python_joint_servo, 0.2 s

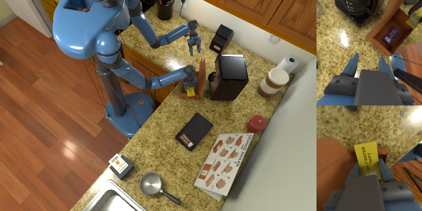R joints -23 23 91 -3 -106 92, 556 -23 122, 15 2 -99, -92 -35 -15, 55. L joints 19 17 108 29 -112 -54, 544 273 186, 30 -37 -88, -75 -66 2, 60. Torso joints 815. Base. Camera 476 -874 1458, -8 44 -90, 97 22 2
right.servo_j([-0.404, 0.402, 1.594, -0.046, -1.850, 1.598])
right.gripper.move(0.055)
left.servo_j([0.338, 0.296, 1.893, 0.505, -1.960, -0.937])
left.gripper.move(0.060)
torso.move(0.815)
base.move(0.000, 0.000, 0.000)

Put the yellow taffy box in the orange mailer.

right.servo_j([-0.506, 0.428, 1.531, -0.056, -1.805, 1.805])
right.gripper.move(0.053)
